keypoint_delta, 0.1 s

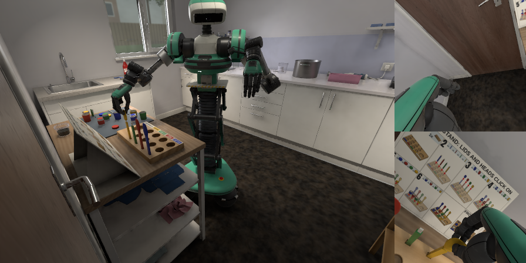R -378 310 834, -2 100 -2, -72 -3 -69, 1, tips 15 39 124, 24 55 125, 6 55 125, -10 42 56, -22 42 51. L 225 219 821, 0 100 0, 23 0 97, 96, tips 15 12 123, 21 -106 124, 4 -106 125, -13 -107 122, -28 -104 102. Base. Camera 1347, -1 46 89, 100 3 0

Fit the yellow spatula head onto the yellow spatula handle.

R500507500497501497503501503t503519492i498491497m499491495r500500500l500500500 L500500500 B500500500
